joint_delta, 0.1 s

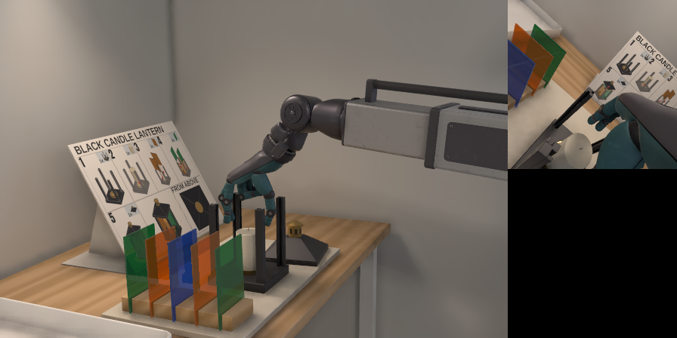R joints 1 94 132 9 -59 -15, 764 32 917, 0 0 -100, 98 22 -1, 64, tips 15 7 122, 24 87 123, 6 86 123, -8 29 71, -18 31 63. Torso joints 571. Camera 39 1018 1256, 57 -80 -20, -81 -58 -2

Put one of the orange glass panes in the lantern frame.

R500502500500498500499t500501500i500500500m500500500r500501504l500500505
